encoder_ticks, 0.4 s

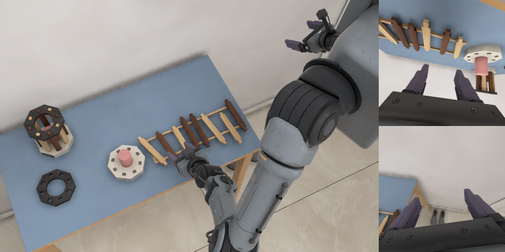R joints -49 -8 -1 129 9 -28 163, 317 -264 287, 77 -14 -62, -6 -99 15, 94. L joints -18 44 -46 92 25 -10 39, 345 281 124, 77 -15 -62, 20 98 1, 57. Torso joints 683. Base. Camera -79 687 1493, 30 -33 -90, -70 -71 2
1495,1956,2036,3517,2151,1727,3905,94,1844,2553,1525,3098,2334,1930,2489,57,683,0,0,2048

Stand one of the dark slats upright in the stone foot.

1495,1957,2036,3517,2150,1727,3905,94,1852,2536,1525,3069,2328,1945,2499,57,683,0,0,2048
